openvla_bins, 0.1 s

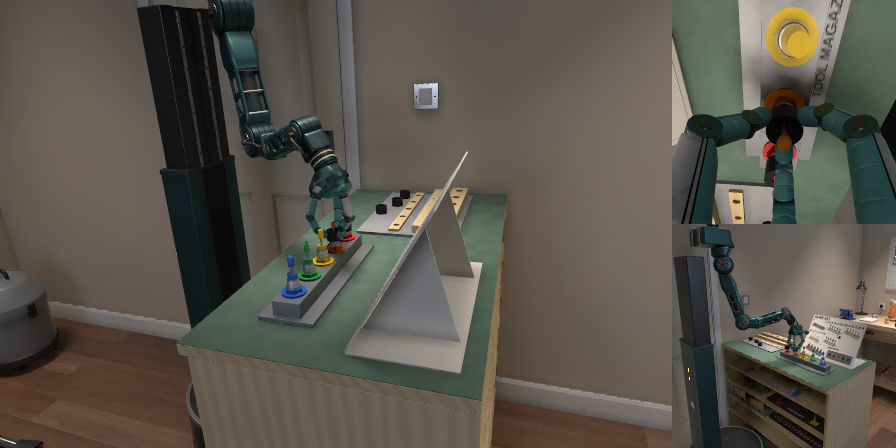R -5 17 1105, 7 94 33, -70 -19 69, 28, tips 0 -22 151, 19 11 151, -20 11 152. Base. Camera 1332, -7 -94 -33

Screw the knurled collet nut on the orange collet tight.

128 128 128 128 128 128 26 128 122 130 136 132 132 120 132 132 128 128 128
